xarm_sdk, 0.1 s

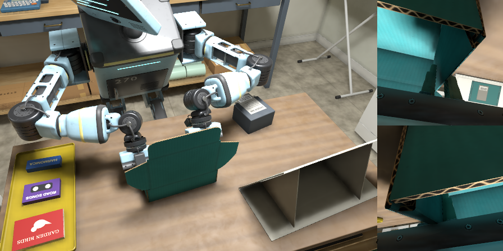R 615 -101 27, 58 -1 -81, 0 100 0, 10. L 614 120 56, 60 0 -80, 0 100 -1, 15. Base. Camera 1186 -168 815, -68 26 -68, 34 94 1
right.set_servo_cartesian([615.0, -101.3, 26.8, -179.7, 35.4, 179.9])
right.set_gripper_position(74)
left.set_servo_cartesian([613.6, 120.0, 55.5, -179.5, 37.0, -179.5])
left.set_gripper_position(119)
base.move(0.0, 0.0, 0.0)

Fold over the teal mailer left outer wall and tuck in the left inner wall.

right.set_servo_cartesian([615.5, -100.0, 16.8, -179.9, 35.9, 180.2])
right.set_gripper_position(70)
left.set_servo_cartesian([615.8, 122.1, 48.2, -179.5, 36.2, -179.6])
left.set_gripper_position(64)
base.move(0.0, 0.1, 0.0)
